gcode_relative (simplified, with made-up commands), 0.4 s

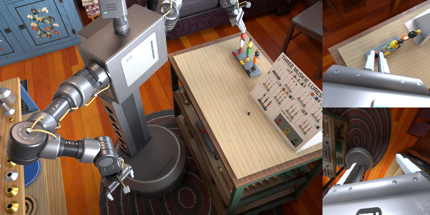R 366 -429 241, 0 0 -100, 0 -100 0, 110. L 258 722 216, 50 16 -85, 30 -95 0, 12. Base. Camera 858 -604 1355, -44 41 -80, 76 64 -9

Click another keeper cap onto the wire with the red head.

T2 G91 G1 X-0.2 Y0.0 Z-1.0 A0.4 B0.0 C-0.2 S24.7
